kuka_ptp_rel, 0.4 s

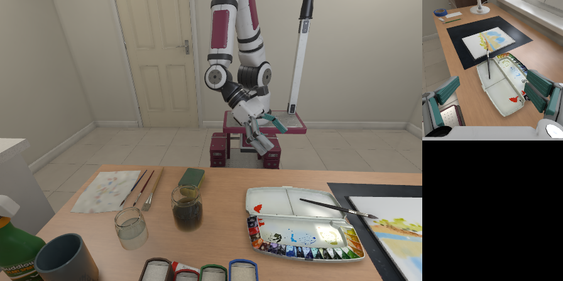R joints 38 18 15 142 79 49 26, 701 40 927, 40 68 -61, 86 -50 1, 120. Torso joints 328. Camera 1223 -80 1218, -87 -11 -49, -10 99 -4

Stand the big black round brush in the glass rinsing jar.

PTP_REL {A1 -9.17, A2 10.25, A3 5.94, A4 -3.61, A5 11.05, A6 -13.29, A7 -5.93}
SET_torso({t1 1.2})
